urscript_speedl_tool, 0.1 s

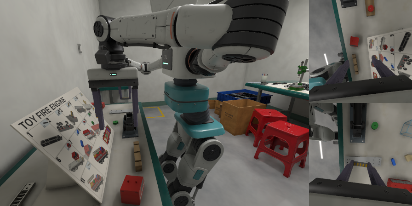R -215 275 1005, 0 100 0, -100 0 -7, 53. L -112 192 402, 0 100 0, -98 0 -18, 90. Base. Camera 395, 0 30 95, 100 1 0

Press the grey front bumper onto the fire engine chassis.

speedl(in_tool([0.246, -0.067, 0.023, 0.02, -0.01, -0.22]), a=5) # right
rq_move(169) # right
speedl(in_tool([0.000, 0.000, 0.000, 0.00, 0.00, 0.00]), a=5) # left
rq_move(76) # left
set_base([0.000, 0.000, 0.00])
